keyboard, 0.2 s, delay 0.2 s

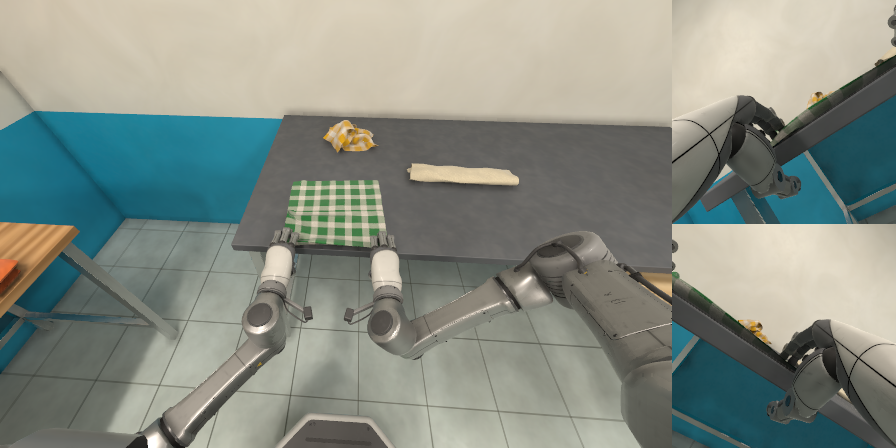R 108 601 429, 4 66 75, 4 -75 66, 61, tips 12 12 134, 25 89 135, 7 90 135, -12 88 132. L -119 603 441, 4 67 75, -4 75 -66, 62, tips 13 -14 134, 25 -91 135, 6 -92 135, -11 -89 131. Base. Head 3 48. Camera 1387, 0 74 67, 100 0 0

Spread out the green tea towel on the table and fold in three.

R> r1 s3 i2 x13 thumb 0 2 0 index 0 -3 0 middle 0 -3 0 ring 0 -3 0 L> r1 s2 i2 x13 thumb 0 -1 0 index 0 3 0 middle 0 3 0 ring 0 3 0
